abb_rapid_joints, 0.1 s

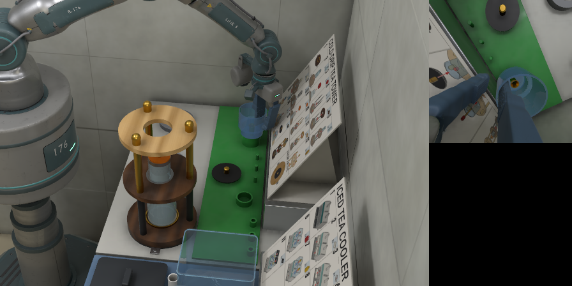R joints -30 61 71 0 48 -30, 622 342 110, 0 0 -100, -87 49 0, 23. Torso joints 238. Base. Camera 1070 -1076 1213, -30 72 -63, 92 40 2
MoveAbsJ [-30.1,60.5,70.9,-0.4,48.3,-30.0], vmax, fine, tool0;
g_MoveTo 23.3;
Set_torso [238.2];
Set_base [0.0,0.0,0.0];

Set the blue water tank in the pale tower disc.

MoveAbsJ [-30.0,60.6,70.9,-0.4,48.2,-30.1], vmax, fine, tool0;
